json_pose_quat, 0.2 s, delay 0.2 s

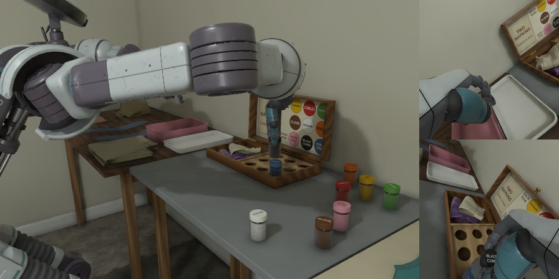R 714 -338 160, 1 1 -100, 68 73 1, 34, tips 21 30 153, 30 83 154, 6 85 155. L 646 277 206, 7 -1 -100, -98 17 -8, 0, tips 44 -96 117, 41 -136 150, 8 -50 80. Base. Camera -131 -1148 497, 56 78 -28, 81 -59 -4
{"right": {"position": [0.714, -0.338, 0.160], "rotation": [0.001, 0.368, 0.930, 0.005], "gripper": 0.034, "thumb": [0.021, 0.030, 0.153], "index": [0.030, 0.083, 0.154], "middle": [0.006, 0.085, 0.155]}, "left": {"position": [0.646, 0.277, 0.206], "rotation": [0.025, -0.642, 0.766, -0.029], "gripper": 0.000, "thumb": [0.044, -0.096, 0.117], "index": [0.041, -0.136, 0.150], "middle": [0.008, -0.050, 0.080]}, "base": [0.000, 0.000, 0.000]}

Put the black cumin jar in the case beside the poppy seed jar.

{"right": {"position": [0.717, -0.288, 0.159], "rotation": [0.002, 0.368, 0.930, 0.008], "gripper": 0.019, "thumb": [0.022, 0.045, 0.150], "index": [0.030, 0.074, 0.152], "middle": [0.006, 0.079, 0.153]}, "left": {"position": [0.646, 0.277, 0.207]}}
